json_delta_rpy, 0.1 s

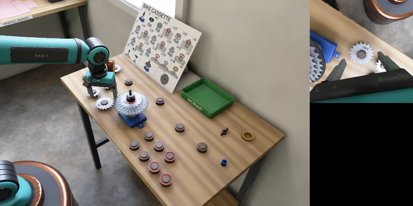R 550 -132 54, 1 0 -100, -57 82 0, 94. Base. Camera 97 -847 789, 54 49 -69, 68 -73 0

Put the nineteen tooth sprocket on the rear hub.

{"arm": {"position": {"x": -0.1, "y": 0.0, "z": -5.2}, "rotation": {"roll": 0.0, "pitch": 0.4, "yaw": 0.3}}}
